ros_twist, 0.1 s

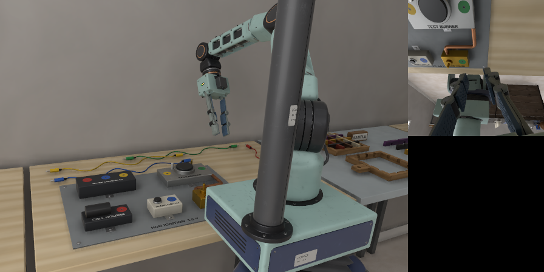R 455 -67 186, -59 9 -80, 15 -96 -22, 32. Base. Camera -506 491 524, 84 -44 -31, -44 -89 6

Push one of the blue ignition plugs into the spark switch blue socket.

twist: {linear: {x: 0.108, y: 0.004, z: 0.014}, angular: {x: -0.28, y: -0.12, z: 1.19}}
gripper: {position: 0.032}
cmd_vel: {linear: {x: 0.000, y: 0.000}, angular: {z: 0.00}}
